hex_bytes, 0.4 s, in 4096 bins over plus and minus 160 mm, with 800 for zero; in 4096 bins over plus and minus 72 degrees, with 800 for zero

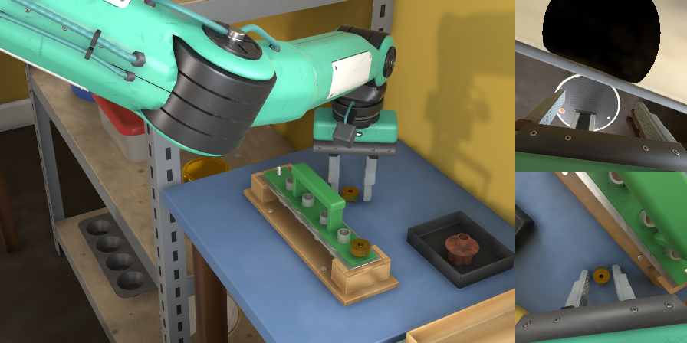R 134 648 945, 1 100 0, -100 1 9, 35. L -253 509 1043, 0 100 0, 62 0 -78, 110. Base. Camera 666, 0 55 84, 100 0 0

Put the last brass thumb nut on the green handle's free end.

8008008007FC8007FFDE2800800800800800800000800800800
